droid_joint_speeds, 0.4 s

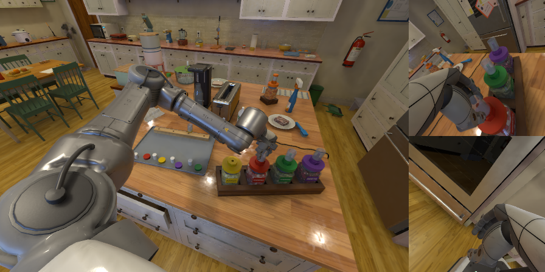R joints 0 17 -74 22 -129 43 3, -20 -318 472, 0 0 -100, -93 -37 0, 30, tips 15 28 134, 25 74 135, 6 74 135, -11 74 131. L joints 79 57 -93 121 40 -58 84, 632 113 1119, 1 0 -100, -96 28 -1, 24, tips 15 -30 133, 26 -70 135, 7 -70 134, -11 -47 60. Torso joints 893. Base. Head 35 40. Camera 123 49 1601, 63 44 -64, 57 -82 0

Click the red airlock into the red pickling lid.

[0.00, 0.00, 0.00, 0.01, 0.00, 0.01, 0.00, 0.71, 0.000, 0.000, 0.000, 0.000, 0.000, 0.000, 0.000, 0.000, 0.000, 0.000, 0.000, 0.000, -0.06, -0.05, -0.05, -0.08, -0.09, 0.05, 0.03, 0.92, 0.005, -0.004, -0.003, 0.000, 0.000, 0.000, 0.000, 0.000, 0.000, 0.000, 0.000, 0.000, -0.001, 0.000, 0.000, 0.000, 0.00, 0.00]
